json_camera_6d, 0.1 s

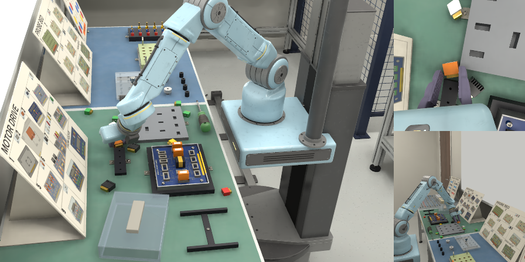R -217 27 1473, -30 46 84, 86 -25 44, 32. Base. Camera 852, 4 -84 -54
{"arm": {"position": [-0.217, 0.027, 1.473], "rotation": [-0.408, -0.854, 0.322, 0.863, -0.247, 0.440], "gripper": 0.032}, "base": [0.000, 0.000, 0.000]}

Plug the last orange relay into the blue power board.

{"arm": {"position": [-0.218, 0.027, 1.474], "rotation": [-0.409, -0.854, 0.322, 0.863, -0.247, 0.441], "gripper": 0.000}, "base": [0.000, 0.000, 0.000]}
